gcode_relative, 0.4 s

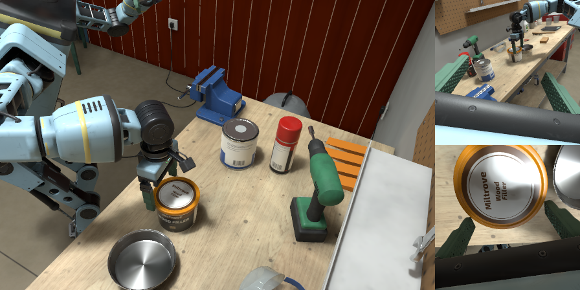R 340 -564 999, 3 1 -100, -60 -80 -2, 106. L 435 49 1221, -7 -100 -7, -91 9 -40, 110. Camera 275 -1130 1658, 25 70 -67, 96 -29 5

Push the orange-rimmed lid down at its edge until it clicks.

T1 G91 G1 X0.0 Y0.9 Z2.2 A0.3 B0.3 C0.1 S110.0
